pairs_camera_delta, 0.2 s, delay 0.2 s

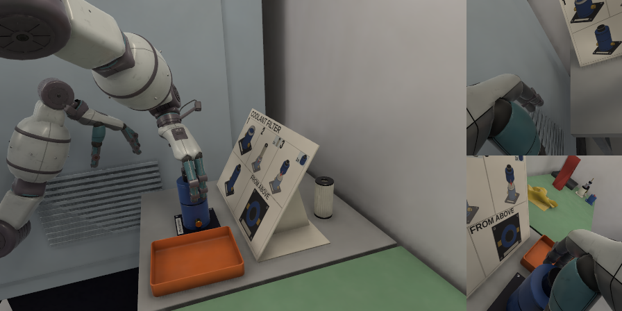R -109 79 792, 8 92 38, 41 32 -85, 93, tips 21 1 153, 30 115 155, 5 115 155. L -384 1 956, 7 93 37, -73 30 -62, 119, tips 21 14 152, 30 -130 154, 6 -130 154. Base. Camera 481, -7 -93 -36

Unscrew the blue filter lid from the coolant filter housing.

R: position x=-1 y=+1 z=-2 rotation rx=+3.2 ry=+46.1 rz=+18.9 grip=+1 thumb thumb_x=+0 thumb_y=+0 thumb_z=+0 index index_x=+0 index_y=+0 index_z=+0 middle middle_x=+0 middle_y=+0 middle_z=+0 | L: position x=+0 y=+0 z=+0 rotation rx=-0.1 ry=+0.0 rz=+0.0
